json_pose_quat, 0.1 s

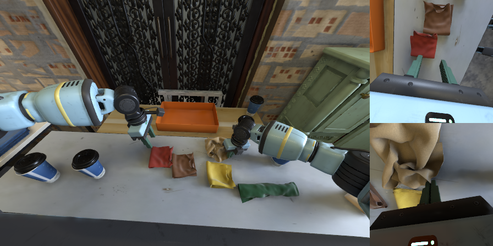R 520 -218 37, 0 5 -100, 18 -98 -5, 2. L 471 166 207, 1 -17 -99, -100 1 -1, 45. Base. Head 3 45. Camera 161 4 630, 71 4 -71, 5 -100 0
{"right": {"position": [0.520, -0.218, 0.037], "rotation": [0.025, -0.996, -0.091, -0.003], "gripper": 0.002}, "left": {"position": [0.471, 0.166, 0.207], "rotation": [0.056, 0.702, -0.707, 0.063], "gripper": 0.045}, "base": [0.000, 0.000, 0.000], "head": [0.054, 0.786]}

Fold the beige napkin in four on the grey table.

{"right": {"position": [0.534, -0.209, 0.082], "rotation": [0.021, -0.992, -0.126, -0.002], "gripper": 0.005}}
